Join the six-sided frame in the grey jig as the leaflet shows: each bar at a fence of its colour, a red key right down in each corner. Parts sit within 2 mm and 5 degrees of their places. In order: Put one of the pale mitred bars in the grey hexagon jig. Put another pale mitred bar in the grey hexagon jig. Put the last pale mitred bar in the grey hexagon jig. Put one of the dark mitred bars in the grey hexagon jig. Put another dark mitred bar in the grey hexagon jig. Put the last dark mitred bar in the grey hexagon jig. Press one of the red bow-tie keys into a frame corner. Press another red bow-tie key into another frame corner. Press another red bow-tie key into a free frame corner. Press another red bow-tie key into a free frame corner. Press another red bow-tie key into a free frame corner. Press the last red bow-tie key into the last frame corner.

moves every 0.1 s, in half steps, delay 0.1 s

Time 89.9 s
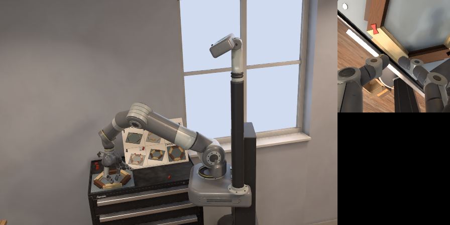C518 R406741682501600502562498579016t500480676i530624657m500518678r470622660e458624613

R578500521500536498500
R580500519500536498500
R578498521500536498500
R576500518500536500500e509490495
R578500519500536500500
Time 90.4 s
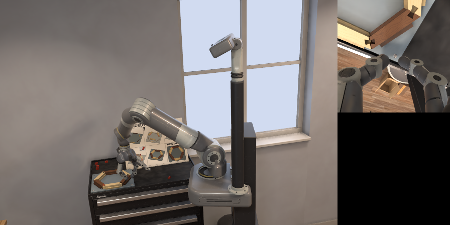C518 R428740688502600502585497552016t500480676i530624657m500518678r470622660e463619612

R578500521500536498500
R577500523500536498500
R578500521498536498500
R578500519498536498500
R578500521500536500500
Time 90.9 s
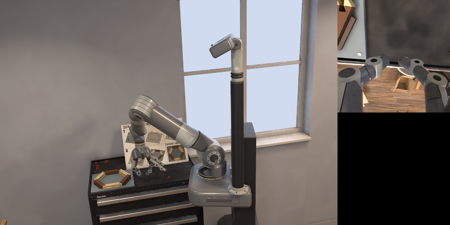C518 R449741694503600500598497519016t500480676i530624657m500518678r470622660e465616613

R578500521500536500500
R578500521500536498500
R578500521500536498500
R578500519500536498500
R574500518500534500500
